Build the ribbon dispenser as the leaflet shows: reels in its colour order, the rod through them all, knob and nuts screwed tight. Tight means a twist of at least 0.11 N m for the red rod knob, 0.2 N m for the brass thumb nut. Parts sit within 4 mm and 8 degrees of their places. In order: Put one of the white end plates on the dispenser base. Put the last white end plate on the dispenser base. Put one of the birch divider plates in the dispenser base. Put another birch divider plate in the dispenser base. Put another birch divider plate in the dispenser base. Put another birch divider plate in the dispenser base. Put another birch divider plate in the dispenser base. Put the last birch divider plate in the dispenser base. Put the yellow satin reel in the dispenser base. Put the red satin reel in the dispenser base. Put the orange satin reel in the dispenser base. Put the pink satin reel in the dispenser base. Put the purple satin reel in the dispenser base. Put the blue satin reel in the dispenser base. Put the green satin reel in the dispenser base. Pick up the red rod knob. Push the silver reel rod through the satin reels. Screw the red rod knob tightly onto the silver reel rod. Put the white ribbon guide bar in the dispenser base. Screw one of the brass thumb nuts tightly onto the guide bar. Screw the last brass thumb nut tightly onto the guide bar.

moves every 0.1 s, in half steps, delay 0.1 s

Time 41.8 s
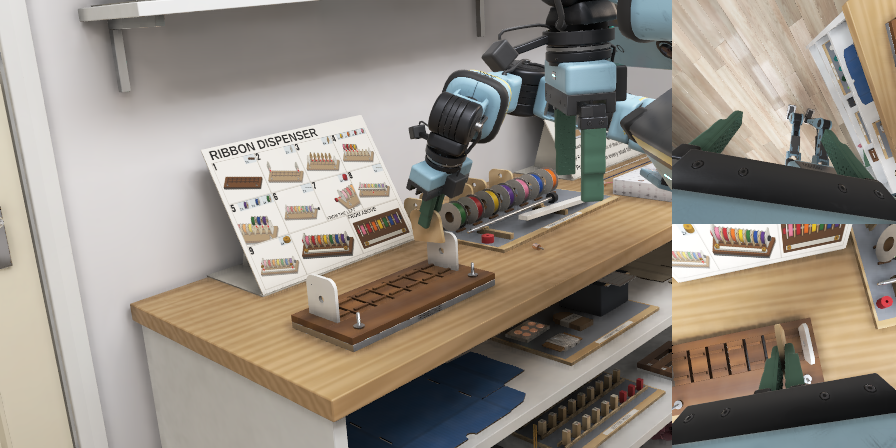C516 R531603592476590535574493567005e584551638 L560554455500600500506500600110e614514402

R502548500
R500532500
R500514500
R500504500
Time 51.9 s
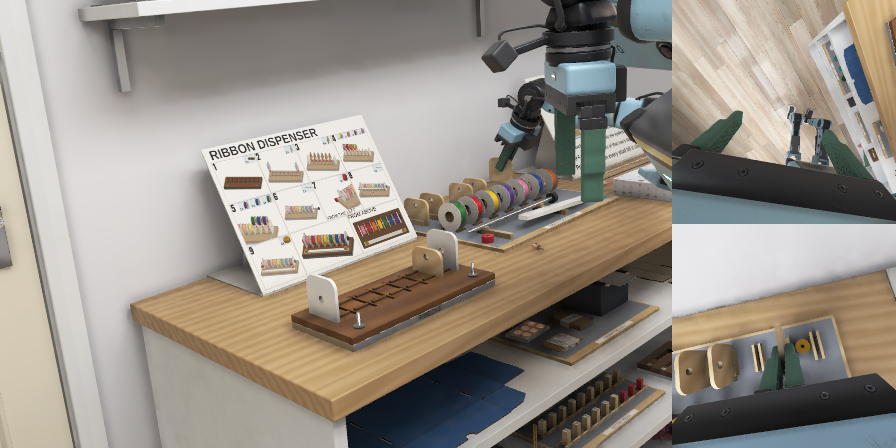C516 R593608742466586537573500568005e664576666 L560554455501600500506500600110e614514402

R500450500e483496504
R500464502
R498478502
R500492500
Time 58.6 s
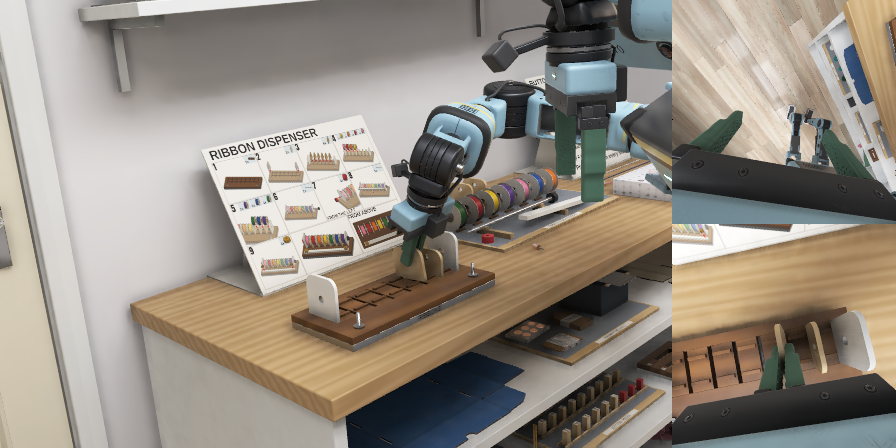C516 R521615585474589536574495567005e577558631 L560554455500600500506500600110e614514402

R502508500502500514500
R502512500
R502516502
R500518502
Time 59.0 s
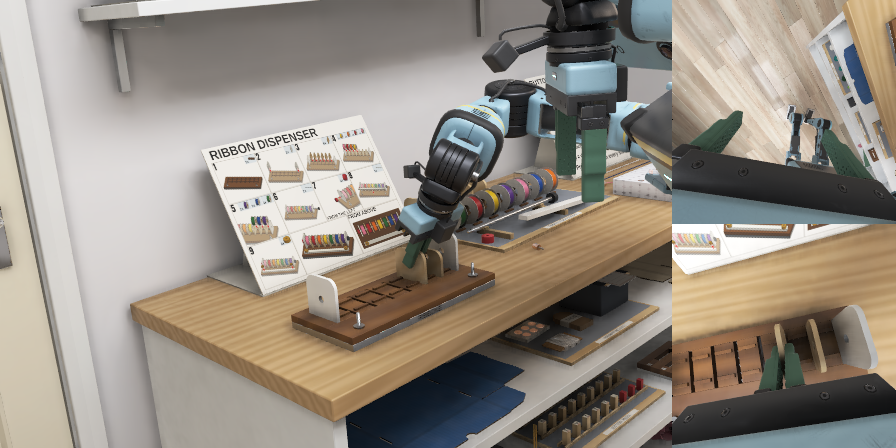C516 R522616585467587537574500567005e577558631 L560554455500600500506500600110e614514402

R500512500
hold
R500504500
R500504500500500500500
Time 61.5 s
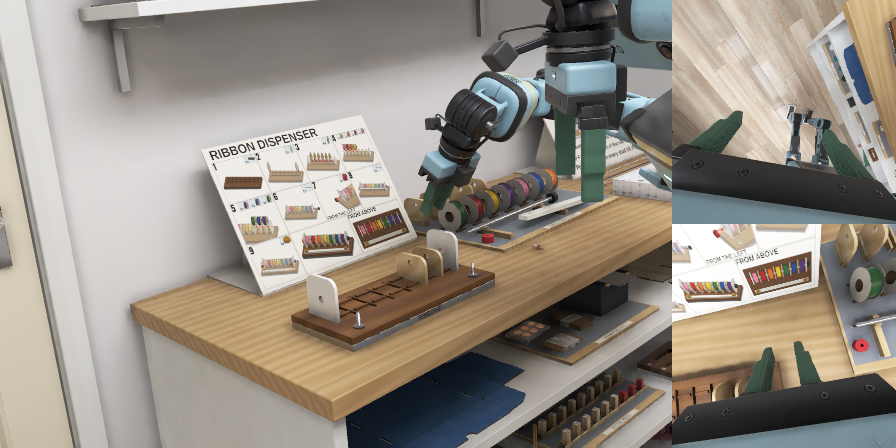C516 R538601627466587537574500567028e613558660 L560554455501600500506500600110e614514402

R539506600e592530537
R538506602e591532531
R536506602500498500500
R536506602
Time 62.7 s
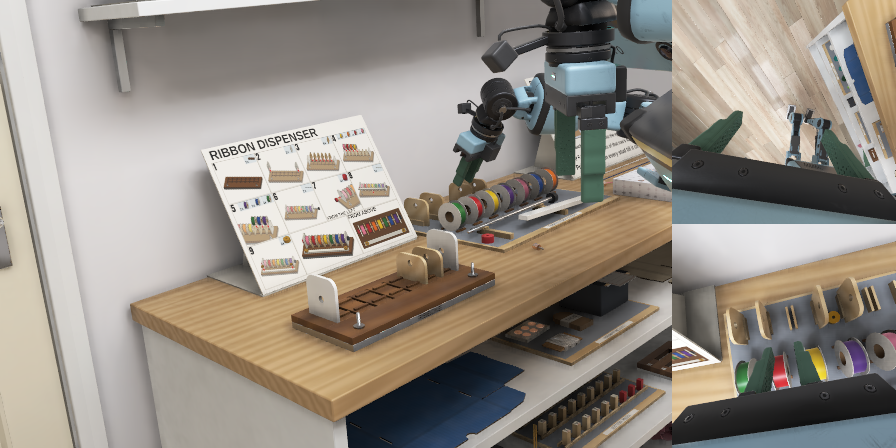C516 R562605692466587536573500568028e655574668 L560554455500600500507500600110e614514402

R538508602
R537506600
R530502587500500500500
R525502570e496506499
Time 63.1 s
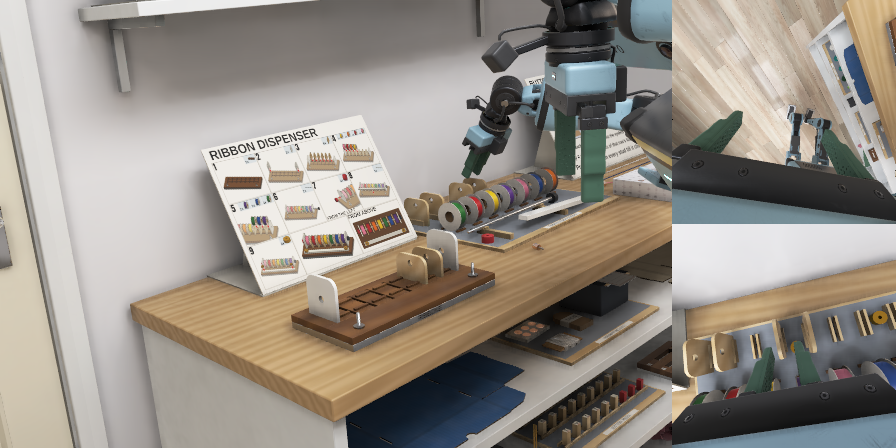C516 R571607716466587536573500568028e660575667 L560554455501600500506500600110e614514402

R517502549
R510502530
R504500513
hold
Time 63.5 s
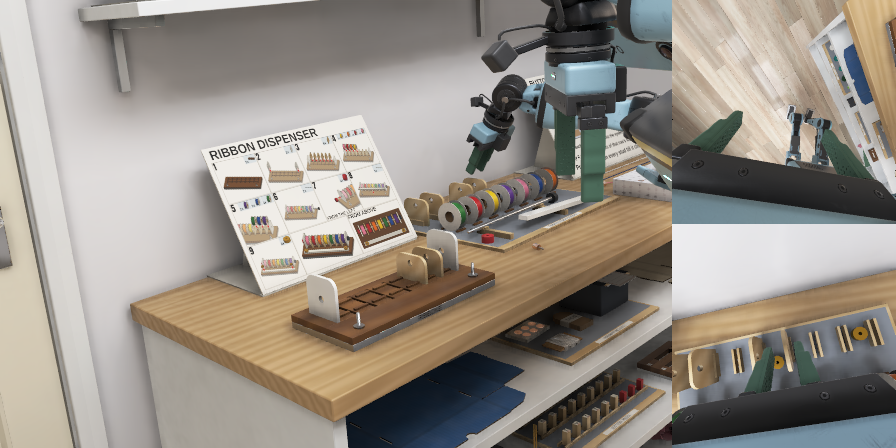C516 R574607723466587536573500568028e659576667 L560554455501600500506500600110e614514402

hold
R500500500
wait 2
R500500500
hold
R500502500
R500510500
R500524500
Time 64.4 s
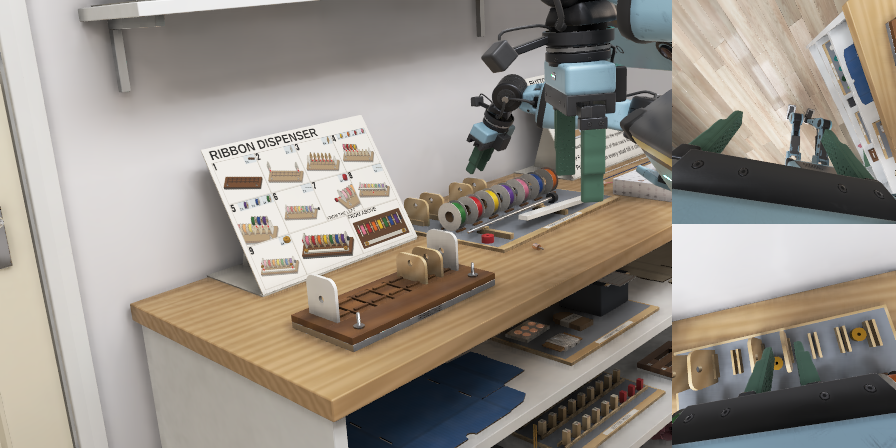C516 R574607723466587537573500568028e659576667 L560554455501600500506500600110e614514402

R498540500
R498550500
R500544500
R502532500
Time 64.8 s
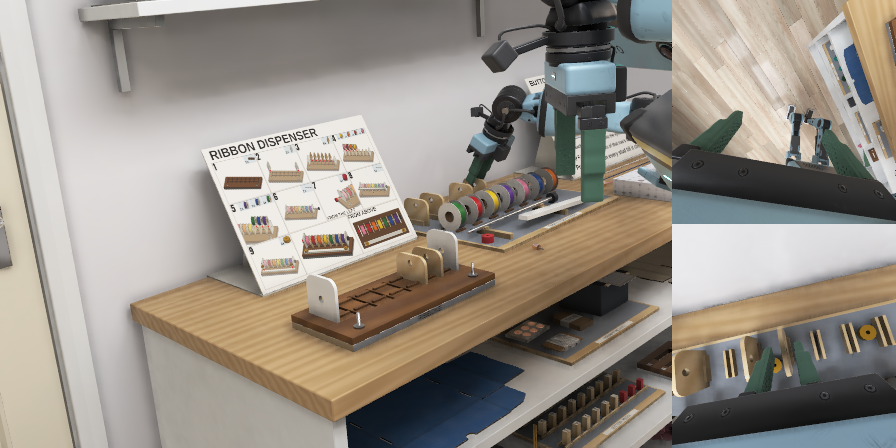C516 R573615723466587537573500568028e660576667 L560554455501600500506500600110e614514402

hold
R500504500
hold
R500500500500500500472
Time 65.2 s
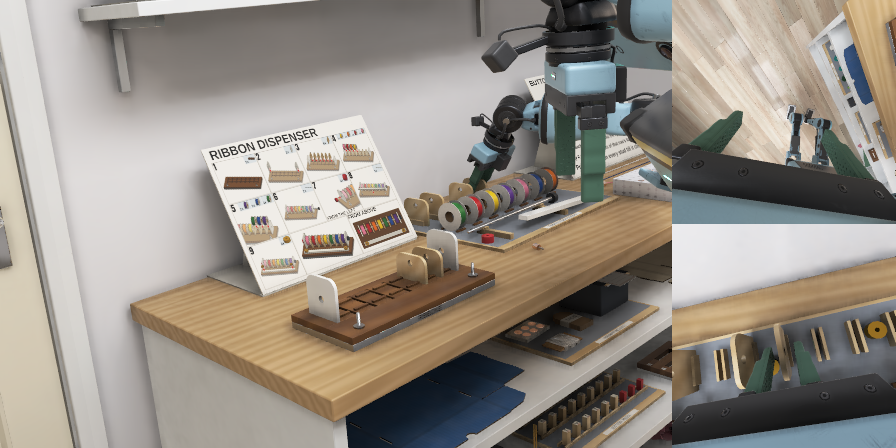C516 R574619723466587537573500568028e660576667 L560554455501600500506500600110e614514402

hold
hold
hold
hold
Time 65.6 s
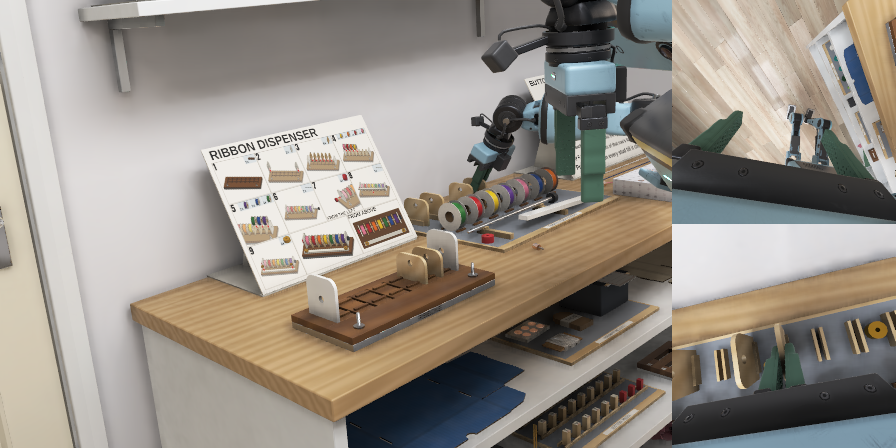C516 R574619723466587537573500568005e660576667 L560554455501600500506500600110e614514402

hold
R500496500
R500490500
R500478500
R500466500
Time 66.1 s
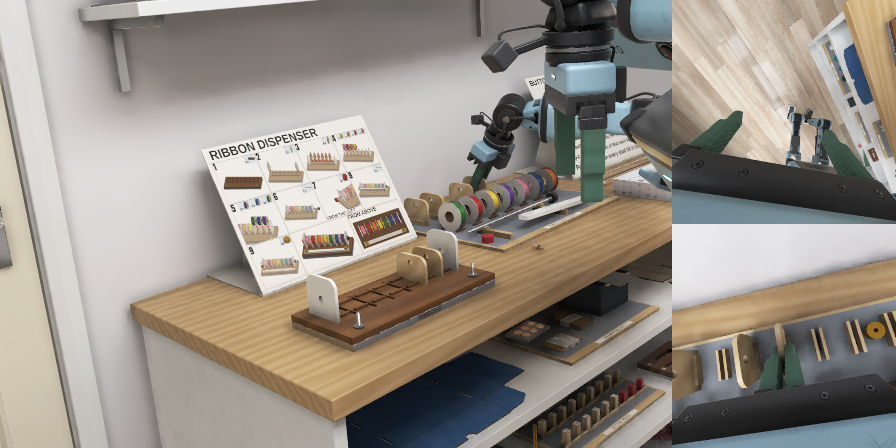C516 R574617723466587537573500568005e660576667 L560554455501600500506500600110e614514402

R500452500
R500440500
R500438500500498500500e488502500
R500444500e483500504
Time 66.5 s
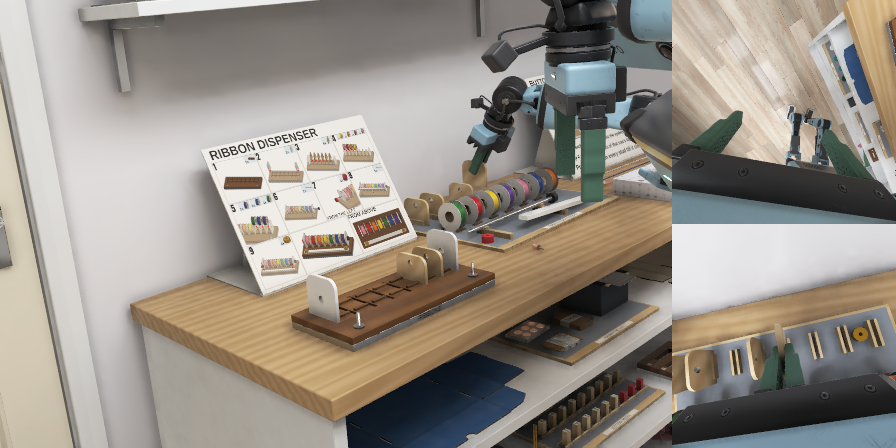C516 R574605723466587536573500568005e659575667 L560554455501600500506500600110e614514402

R498456500
R500472500
R500484502
hold
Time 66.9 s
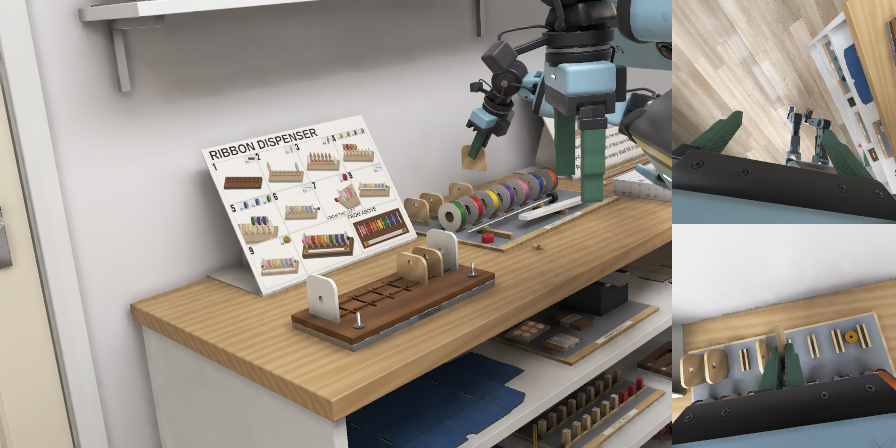C516 R574598723465587536573500569005e657574667 L560554455501600500506500600110e614514402

hold
hold
R495500489
R491498477
R484498457
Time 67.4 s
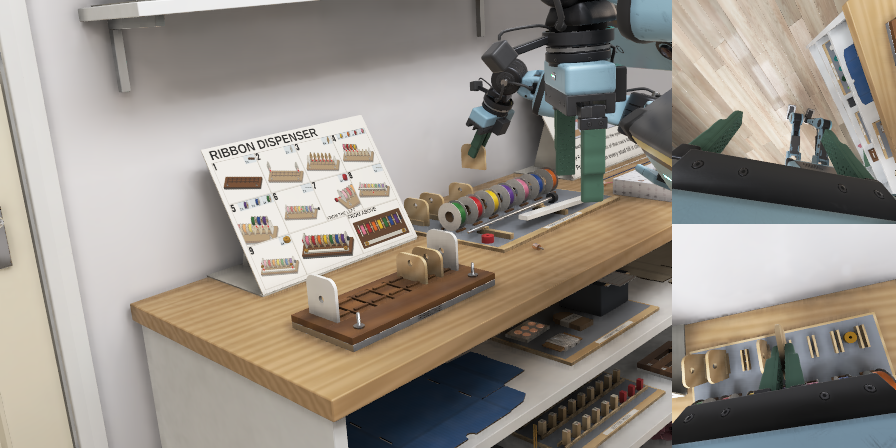C516 R573598722465586536573500569005e657574667 L560554455501600500506500600110e614514402

R476498438
R467498419
R463498404
R460498398
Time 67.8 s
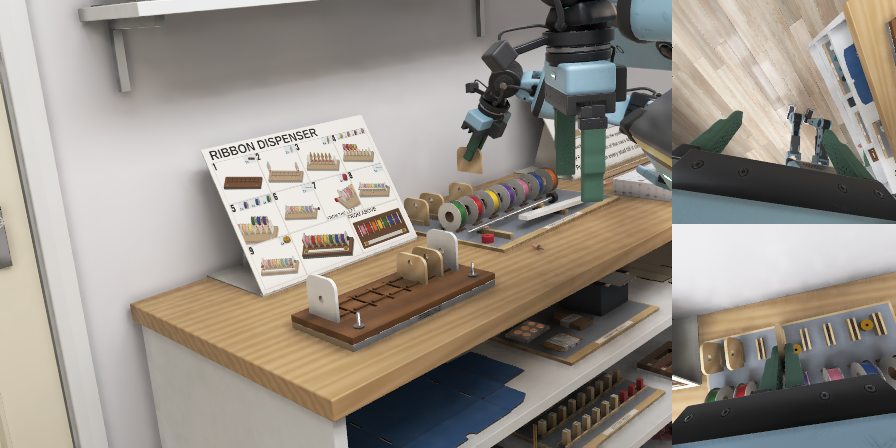C516 R567597707465586537573500568005e657574667 L560554455501600500506500600110e614514402

R460496398
R460498398498502500500
R460498398
R459498399
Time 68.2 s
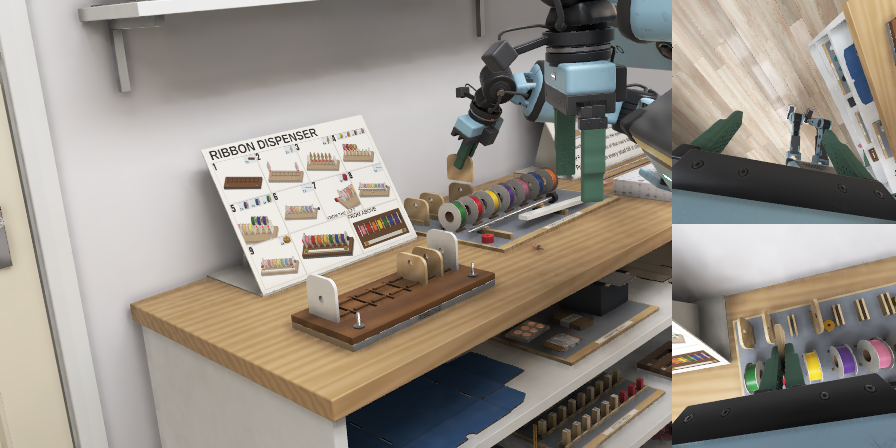C516 R558596685465586537574500568005e650571668 L560554455501600500506500600110e614514402

R460496398500500498500
R460496398
R460496398e432472495 Le500500500
R459498399
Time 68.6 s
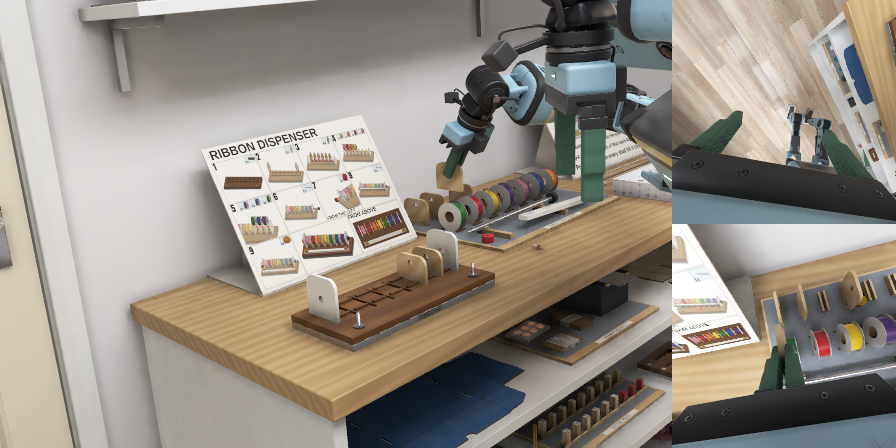C516 R549596662466586537574500568005e636566668 L560554455501600500506500600110e614514402

R459494399
R460500398
R460498398
R460496398500500500500e412468464
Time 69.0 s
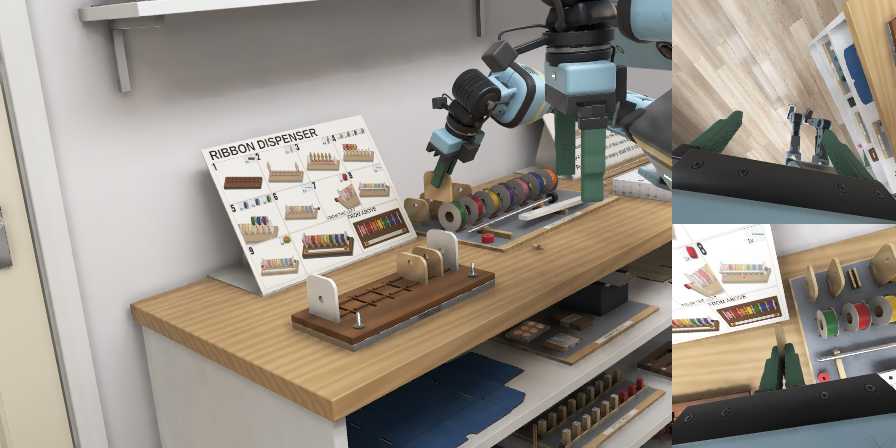C516 R540595640466586537574500568005e619560663 L560554455501600500506500600110e614514402

R459496399e413462456
R459496399
R459496399
R460496398
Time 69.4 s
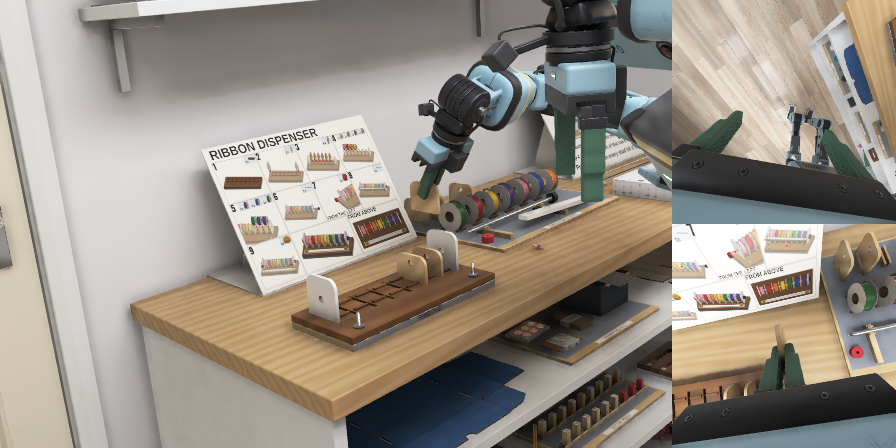C516 R531594618466586537574500568005e600553653 L560554455501600500506500600110e614514402

R458498397500500500500
R457496399e426476423
R460496398
R460496398500500502500
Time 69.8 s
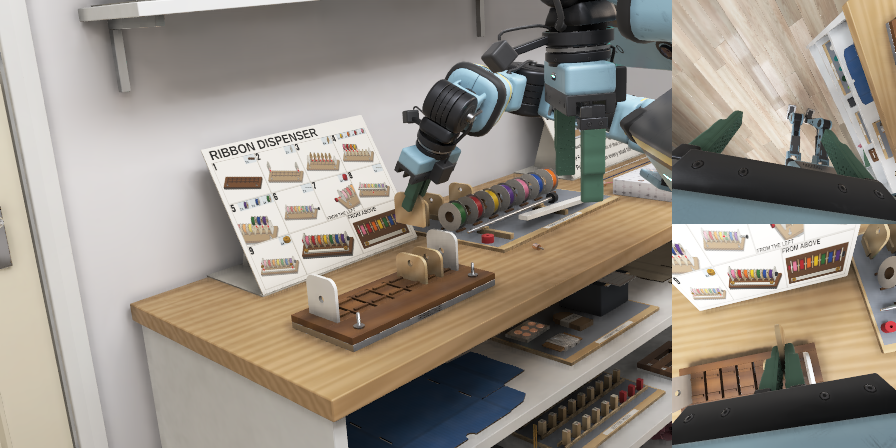C516 R522594596466587537574500567005e583549636 L560554455501600500506500600110e614514402

R461498404500502500500
R471496431497500490500
R485500464497498481500
R493526489496498485500
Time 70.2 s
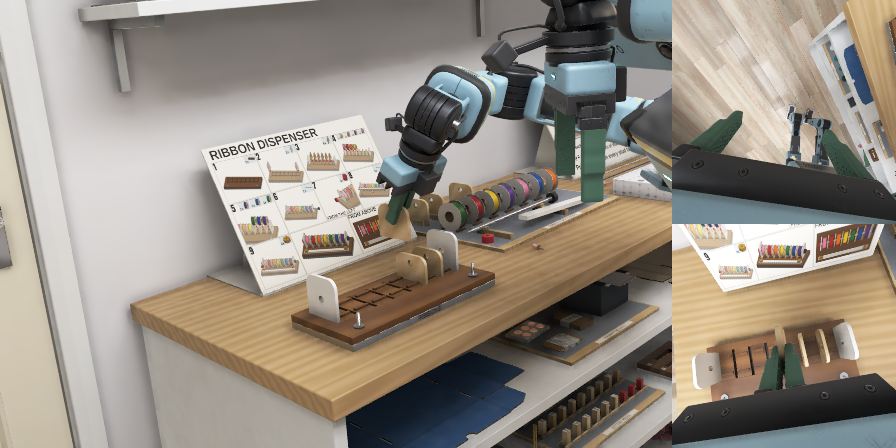C516 R515593578471589536574497567005e574548622 L560554455501600500506500600110e614514402

R498556498499500494500
R500570502
R502566500
R502550500
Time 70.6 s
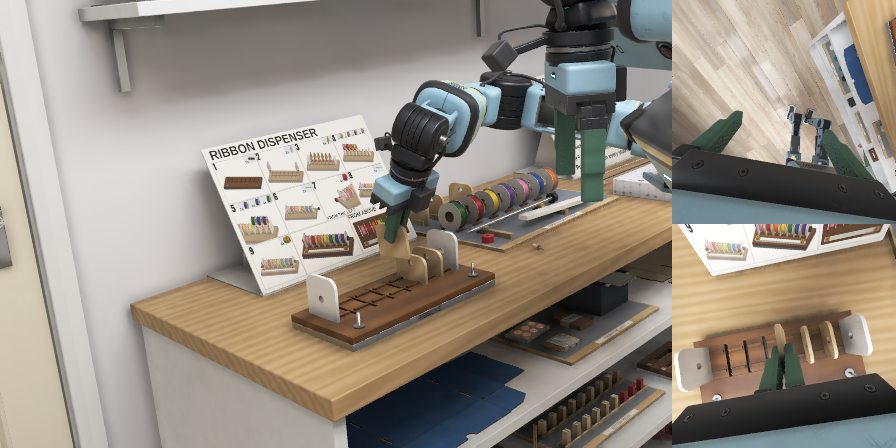C516 R514605578476590536574493567005e572555621 L560554455501600500506500600110e614514402

R500532502
R500514500
R500504500
hold
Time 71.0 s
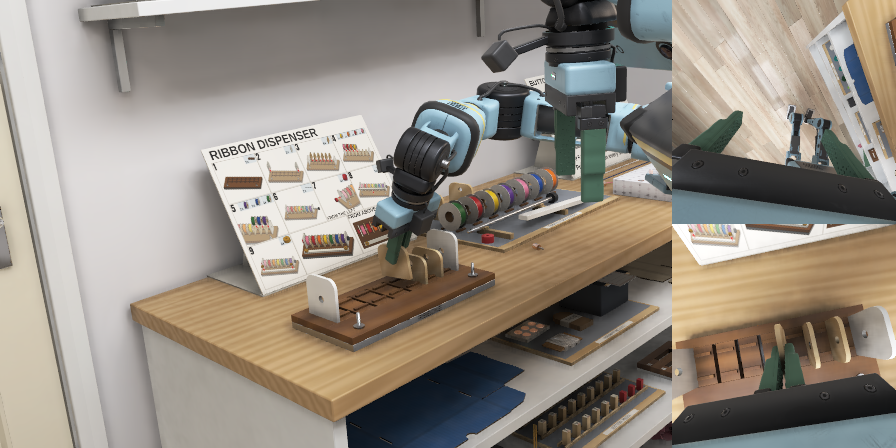C516 R514611578475590536574494567005e572557622 L560554455501600500506500600110e614514402

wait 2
R500504500500500498500
R500508500498500498500e499496496
R500512500
R500512500
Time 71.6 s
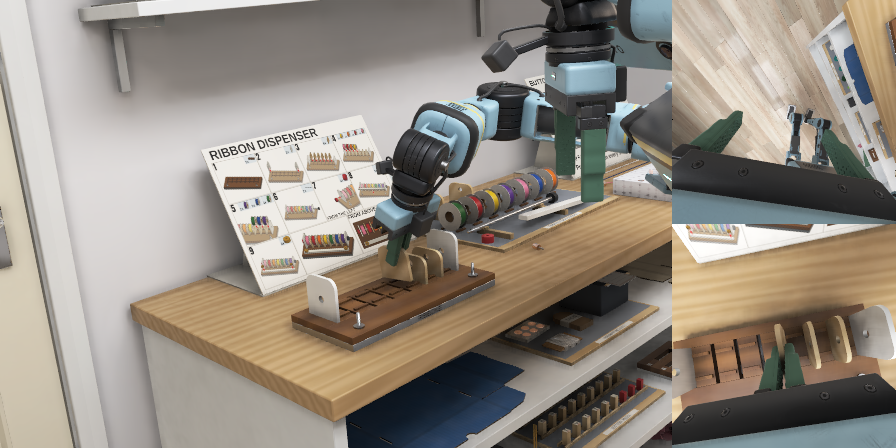C516 R514612578476591535574493567005e572557622 L560554455501600500506500600110e614514402

R500514500
R500510500
R498506500
R496504499
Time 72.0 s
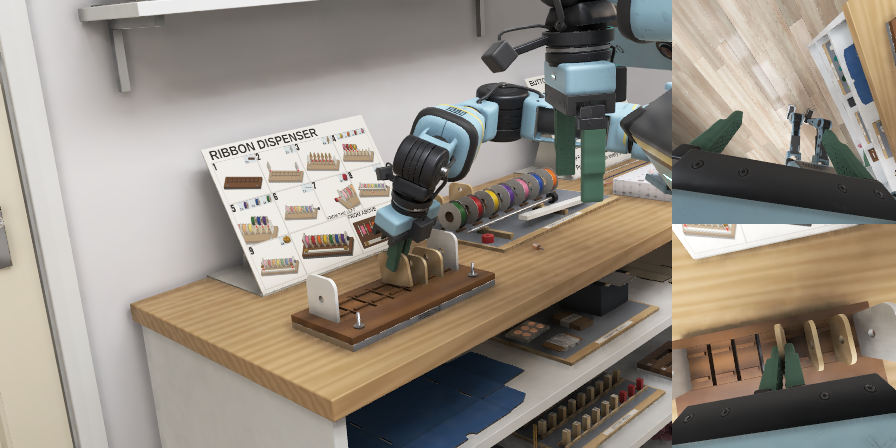C516 R514614578476591535574493567005e572558622 L560554455501600500506500600110e614514402

R494504501
R494502501
R498502500501500506500
R500504498502500512500
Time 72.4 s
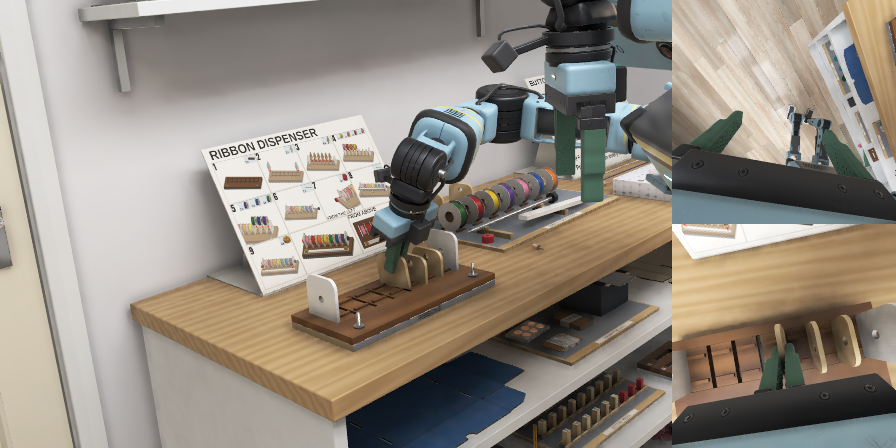C516 R513615578477591535574493567005e571558621 L560554455501600500506500600110e614514402

R502506498502500516500
R502506500500500514500
R502510500501500508500
R502512500
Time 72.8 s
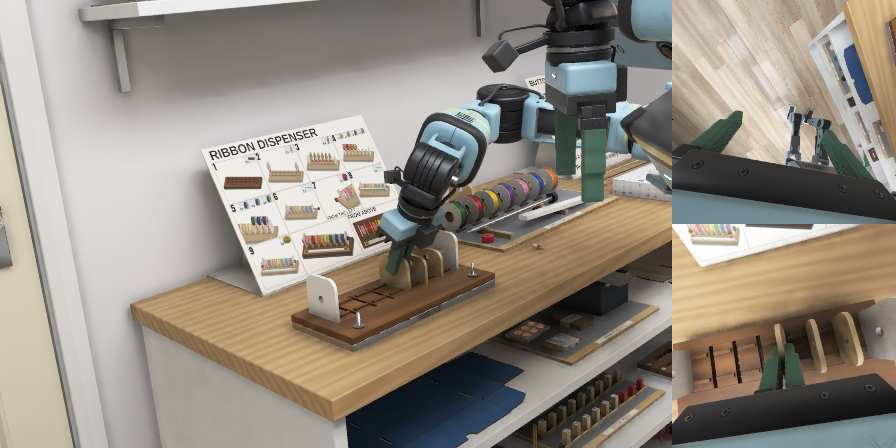C516 R514615578468588536574499567005e572558623 L560554455500600500506500600110e614514402

R500514500
R500512500
hold
hold
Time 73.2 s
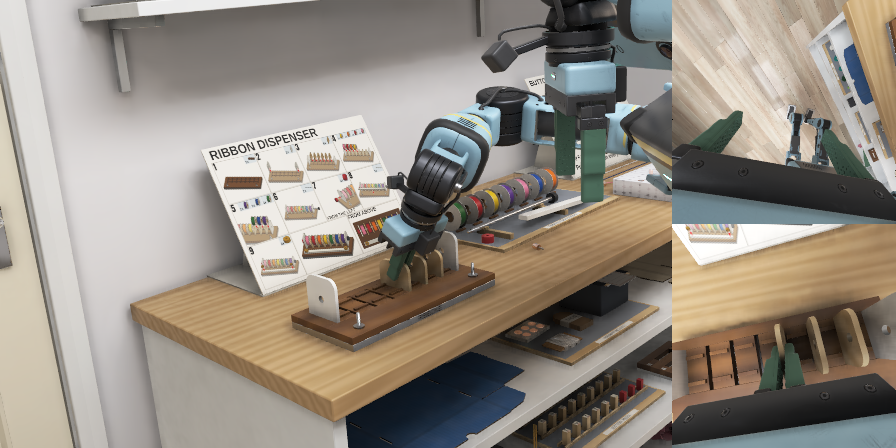C516 R514618577467587537574500567005e572560623 L560554455501600500506500600110e614514402

hold
R500504500500500500515
hold
hold
hold
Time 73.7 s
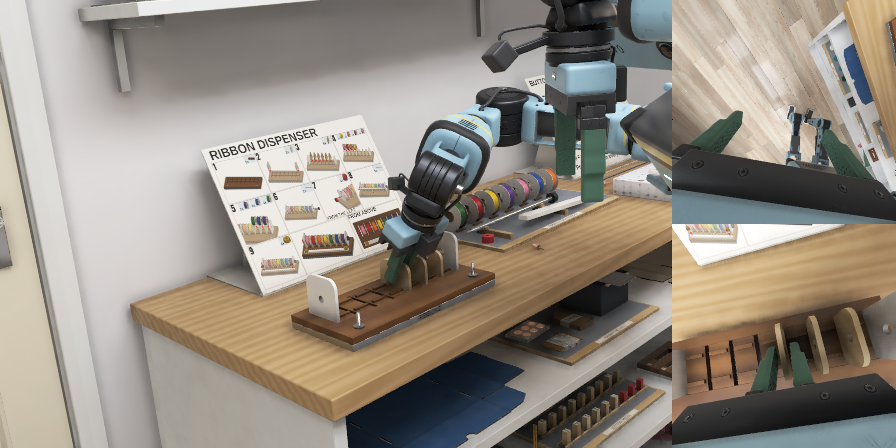C516 R514618577467587537574500567020e572560623 L560554455501600500506500600110e614514402

hold
hold
R500490500
R500476500
R500456500
